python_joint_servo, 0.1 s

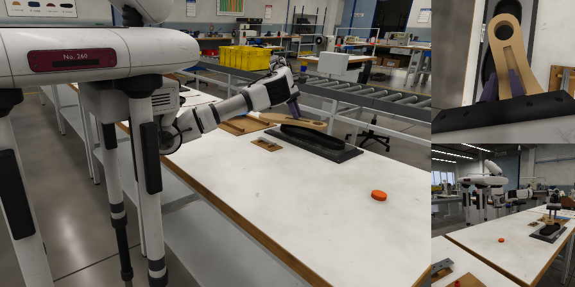R joints 30 110 -94 75 84 -104 -67, 862 -8 952, 16 -46 -87, -95 -32 0, 24. Torso joints 520. Base. Camera -129 -740 1320, 56 73 -39, 80 -60 2
arm.servo_j([0.521, 1.928, -1.634, 1.317, 1.468, -1.816, -1.166])
arm.gripper.move(0.024)
torso.move(0.520)
base.move(0.000, 0.000, 0.000)

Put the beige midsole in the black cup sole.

arm.servo_j([0.514, 1.904, -1.686, 1.153, 1.468, -1.862, -1.083])
arm.gripper.move(0.000)
